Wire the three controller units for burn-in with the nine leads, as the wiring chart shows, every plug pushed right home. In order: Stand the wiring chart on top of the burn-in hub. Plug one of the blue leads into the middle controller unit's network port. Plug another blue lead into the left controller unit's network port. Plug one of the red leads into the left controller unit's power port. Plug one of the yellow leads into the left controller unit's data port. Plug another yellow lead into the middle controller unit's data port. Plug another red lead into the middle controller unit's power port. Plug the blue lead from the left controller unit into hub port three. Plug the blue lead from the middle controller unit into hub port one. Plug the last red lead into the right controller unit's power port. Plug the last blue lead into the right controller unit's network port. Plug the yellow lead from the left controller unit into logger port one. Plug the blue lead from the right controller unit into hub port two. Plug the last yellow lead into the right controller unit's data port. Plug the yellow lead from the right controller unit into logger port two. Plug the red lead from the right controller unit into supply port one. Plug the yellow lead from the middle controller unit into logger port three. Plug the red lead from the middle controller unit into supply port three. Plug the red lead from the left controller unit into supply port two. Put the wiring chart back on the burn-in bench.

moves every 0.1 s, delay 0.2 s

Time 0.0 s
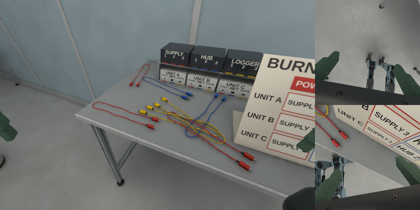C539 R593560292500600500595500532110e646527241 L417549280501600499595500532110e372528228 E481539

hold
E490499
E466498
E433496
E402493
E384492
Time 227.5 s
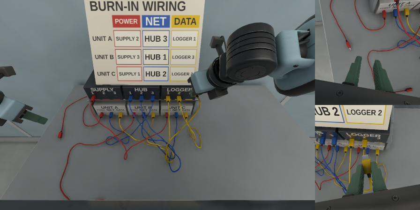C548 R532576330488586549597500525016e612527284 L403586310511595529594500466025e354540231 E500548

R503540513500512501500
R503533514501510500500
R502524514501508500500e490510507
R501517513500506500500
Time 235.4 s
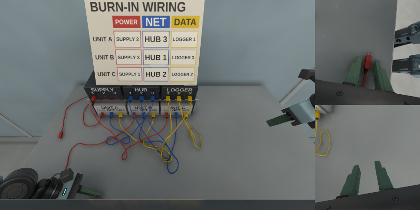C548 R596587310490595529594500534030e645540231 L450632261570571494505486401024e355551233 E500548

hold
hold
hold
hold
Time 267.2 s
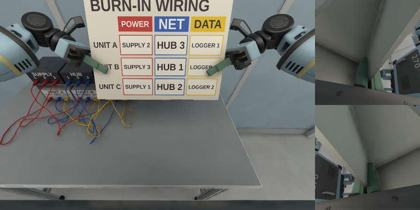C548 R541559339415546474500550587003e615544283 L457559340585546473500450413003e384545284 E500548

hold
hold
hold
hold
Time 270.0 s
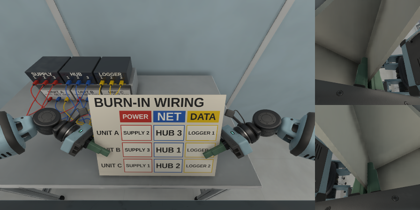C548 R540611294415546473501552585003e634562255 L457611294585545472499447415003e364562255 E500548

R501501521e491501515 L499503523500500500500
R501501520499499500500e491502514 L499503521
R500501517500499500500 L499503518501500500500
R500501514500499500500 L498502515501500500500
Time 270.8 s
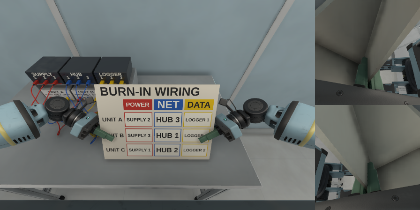C548 R540613308415546474501550586003e629564264 L457612308585546473500449414003e369564263 E500548

R500499500500499500500
hold
hold
L499500501
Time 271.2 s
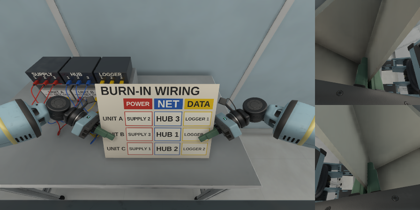C548 R540613309415546475501550587003e629564264 L457613309585546473500450413003e370564263 E500548

R500499500500499500540 L499500500500500500540
R500499500500499500540 L499500499500500500540
R500500500500499500540 L499500499500500500536
R500500500
hold
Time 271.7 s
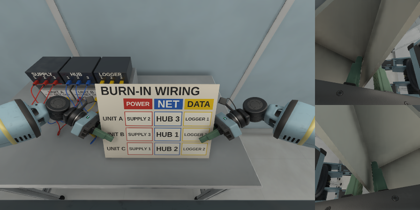C548 R540613309415546474501549587033e629564264 L457612309585546473500450413037e369564263 E500548

R500500500
R501500500
R505500499 L495500500
R510499499 L490499499
R518497498 L482497498
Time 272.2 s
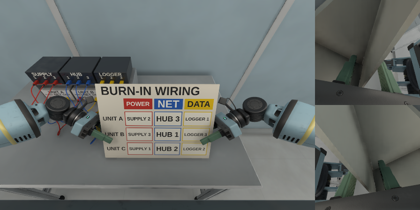C548 R541612309415546474500549587044e629563263 L456613309585546473500450413044e369564262 E500548

R526496498500500500526 L475496498500500500526
R529496497 L471496497
R529495494 L470495494
R528492486 L472492487
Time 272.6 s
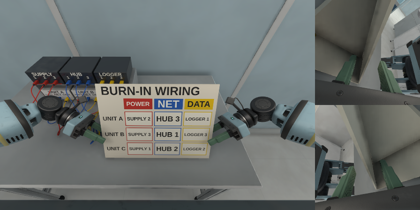C548 R551611308415546474500549587070e632561258 L445611308585546474500450413066e366562258 E500548

R525488478 L475488478
R523484469 L477484469
R521482463499500501500 L478482463
R520482461 L480482461
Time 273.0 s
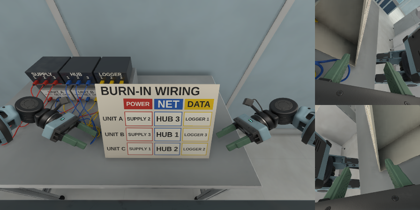C548 R563606298415547474501549587070e639556247 L434606298585546474500450413070e359556246 E500548

R518483464 L482483464
R514487474 L486487473
R509492483 L491492483
R504497492 L496497493
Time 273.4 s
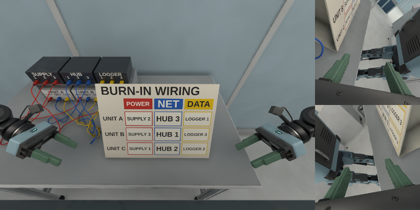C548 R571598284415546474501550587070e644548232 L426599283585546474501450413070e354547231 E500548

hold
hold
hold
hold
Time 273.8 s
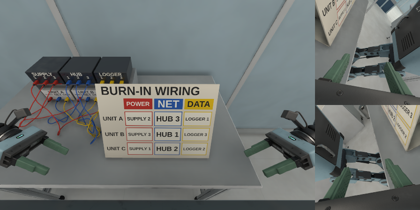C548 R572598281415546474500550587070e645546229 L425598281585546473500450413070e353546228 E500548

hold
hold
hold
hold
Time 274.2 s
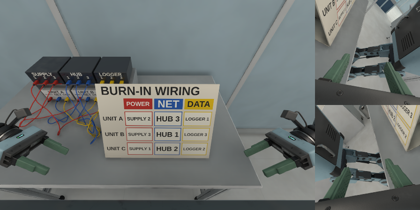C548 R572598281415546474500550587070e645546229 L425598281585546473500450413070e353546229 E500548

hold
hold
hold
hold
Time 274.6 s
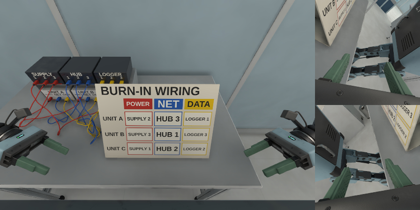C548 R572598281415546474500550587070e645546229 L425598281585546473500450413070e353546229 E500548

done
